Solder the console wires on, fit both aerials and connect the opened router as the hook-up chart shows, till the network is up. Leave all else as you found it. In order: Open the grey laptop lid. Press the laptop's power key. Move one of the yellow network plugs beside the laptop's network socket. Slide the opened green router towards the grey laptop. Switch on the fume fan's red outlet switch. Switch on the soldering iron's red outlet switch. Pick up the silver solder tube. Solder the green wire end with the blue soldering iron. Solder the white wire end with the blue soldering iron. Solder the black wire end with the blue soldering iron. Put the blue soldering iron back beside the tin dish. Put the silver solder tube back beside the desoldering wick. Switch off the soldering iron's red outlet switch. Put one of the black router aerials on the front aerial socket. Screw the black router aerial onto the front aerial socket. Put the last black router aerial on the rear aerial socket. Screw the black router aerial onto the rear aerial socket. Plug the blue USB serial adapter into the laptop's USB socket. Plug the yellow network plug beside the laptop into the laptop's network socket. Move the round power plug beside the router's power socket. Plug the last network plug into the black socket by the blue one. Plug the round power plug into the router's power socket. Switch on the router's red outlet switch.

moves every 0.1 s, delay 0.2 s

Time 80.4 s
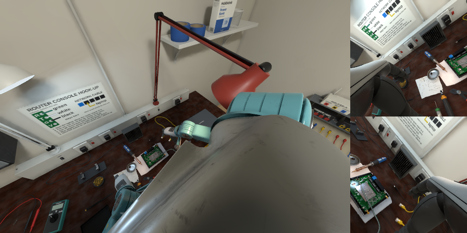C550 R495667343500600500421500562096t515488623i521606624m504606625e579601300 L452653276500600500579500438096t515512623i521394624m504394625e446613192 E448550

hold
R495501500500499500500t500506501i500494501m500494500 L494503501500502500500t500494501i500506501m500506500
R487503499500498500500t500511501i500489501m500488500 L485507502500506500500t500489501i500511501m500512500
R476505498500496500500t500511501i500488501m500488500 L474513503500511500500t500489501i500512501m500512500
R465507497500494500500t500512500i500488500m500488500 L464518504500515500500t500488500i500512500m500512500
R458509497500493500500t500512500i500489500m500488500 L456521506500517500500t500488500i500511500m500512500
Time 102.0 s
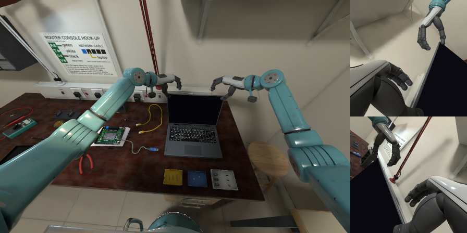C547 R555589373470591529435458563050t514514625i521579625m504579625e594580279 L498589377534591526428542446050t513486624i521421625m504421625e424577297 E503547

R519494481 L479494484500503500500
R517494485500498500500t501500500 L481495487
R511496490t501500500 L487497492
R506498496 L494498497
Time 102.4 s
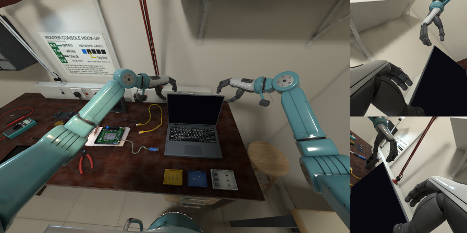C547 R561587365469591529433458561050t514514625i521579625m504579625e601581274 L490587370535590525426543448050t515486625i521421625m504421625e415579293 E503547

hold
L500500500
hold
hold
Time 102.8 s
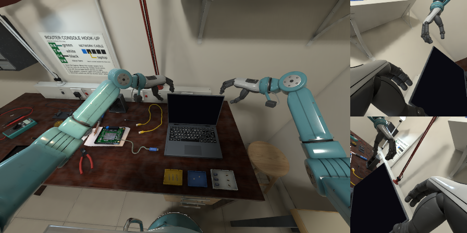C547 R563587364469591529433458561050t515514625i521579625m504579625e602581273 L489586369535590525426543448050t515486625i521421625m504421625e414579292 E503547

Rt516507500i501510500m500504501
Rt542529493i502529495m500520502
Rt553551477i504547485m500543497
Rt538567460i505551474m500561482
Rt505565454i503533480m500548480
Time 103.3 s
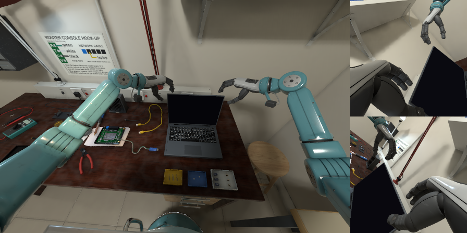C547 R563587364469591528433458561050t554537620i523606622m504599628e602581273 L489586369535591525426542448050t515486625i521421625m504421625e414579292 E503547

Rt486544469m500527484
Rt490519485i501506494m500511491
Rt494505498i501500500m500498502
Rt496493509i502489510m500450520
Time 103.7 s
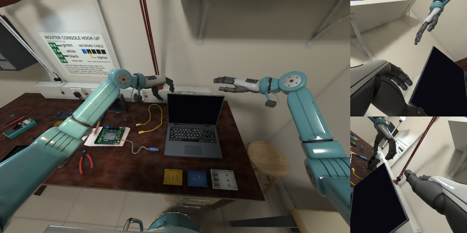C547 R563587364469591528433458561028t561600576i526639601m504648608e602581273 L489586369535591525426542448050t515486625i521421625m504421625e414579293 E503547

Rt488486516i502480516m501402499
Rt478481516i502477516m501402459
Rt479483512m501440442
Rt484490504i501491505
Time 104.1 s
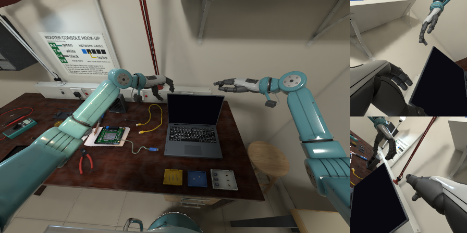C547 R563587364469591528433458561000t549588591i529623615m505556610e602581273 L489586369535591525426542448050t515486625i521421625m504421625e414579293 E503547

Rt492497500i500493504
Rt498498500m500500493
R500500498m500501495 L500500498
R499500490t500498500i500498500m500501496 L497500491
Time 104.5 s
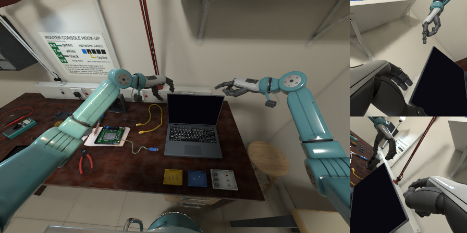C547 R563587364469591529433458561000t533580594i529612621m505539568e602581273 L489586369535591525426542448050t515486625i521421625m504421625e414579293 E503547

R499500480i500499500 L493501481
R498500468 L488501469
R497502459499501500500 L485503461498498501500
R497510459498506500500 L483511458495492503500
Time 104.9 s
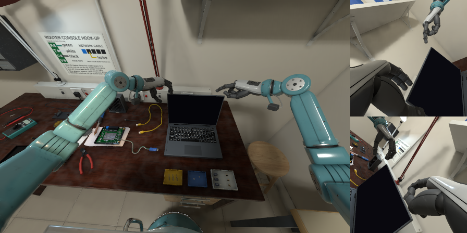C547 R562587356469591529433458561000t533578594i529610621m505540564e605584267 L486587361535591525426543448050t515486625i521421625m504421625e408581288 E503547

R496521464498512499500e509519460 L482520459492486505500
R496534476497518499500e499523463 L482529462490481507500
R496543487495524498500e489525468 L482533466488477508500
R496549493495528498500e477529473 L482534468487476508500
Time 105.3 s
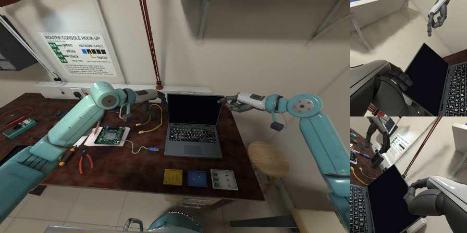C547 R561595342475592531443460572000t533578594i529610621m505540564e609592250 L478594344524595521435532431050t515486625i521421625m504421625e398586277 E503547

R496551495495530498500e465534476 L481534469487476508500
R496552496495530498500 L482532470488477508500
R496551497495530498500 L485529474489479508500
R496548499496526497500 L489523480491484507500
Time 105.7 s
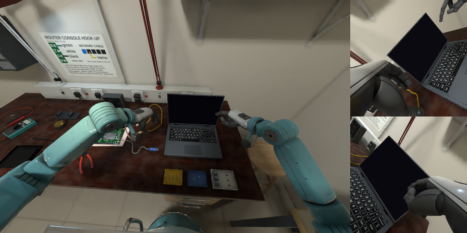C547 R560616339490595531478468592000t533578594i529610621m505540564e596605240 L470609330508599509461512409050t515486625i521421625m504421625e398591270 E503547

R497544502497520497500 L492516486494489505500
R498537507498511498500 L496508493
R499532510499504499500 L499503498498498501500
R500527512
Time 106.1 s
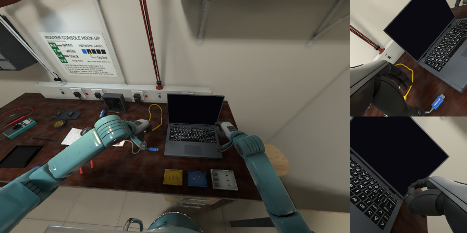C547 R560634340501596528505472596000t533578594i529610621m505540564e579613236 L466616324500600501477502403050t515486625i521421625m504421625e400595267 E503547

R501523511
R500517507500500500500
R500512502
R500509500
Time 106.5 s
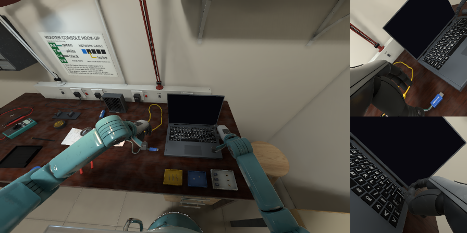C547 R560644344502596527505473596000t533578594i529610621m505540564e577613238 L466616324500600500477500403050t515486625i521421625m504421625e400595267 E503547

R500507500
R500505500
hold
hold
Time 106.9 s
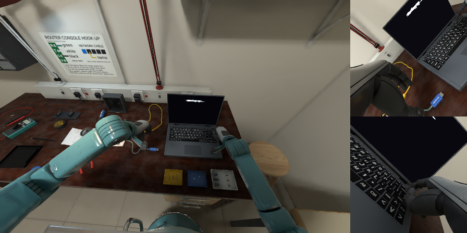C547 R560647344502596528505472596000t533578594i529610621m505540564e576613237 L466616324500600500477500403050t515486625i521421625m504421625e400595268 E503547

R500499500
R500492497
R500483493
R498476491497497500500
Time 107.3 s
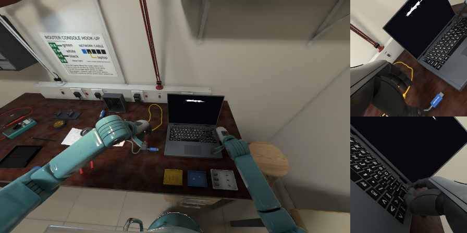C547 R560646344502596528505472596000t533578594i529610621m505540564e577613237 L466616324500600500477500403050t515486625i521421625m504421625e400595268 E503547

R496472492493492499500
R494471496487486499500
R493473499483481498500
R494478500484482498500
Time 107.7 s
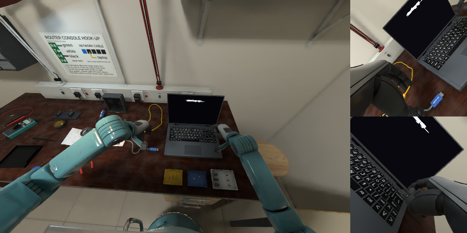C547 R558635340500598518495482598000t533578594i529610621m505540564e583611241 L466616324500600500477500403050t515486625i521421625m504421625e400595268 E503547

R495484500487486499500
R497491500492492500500
hold
hold
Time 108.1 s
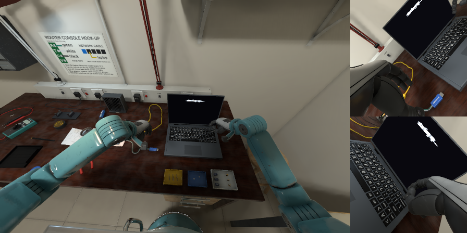C547 R556628339500600500475500597000t533578594i529610621m505540564e588605253 L466616324500600500477500403050t515486625i521421625m504421625e400595267 E503547

B500501500
B500506500
B501514500
B501524500
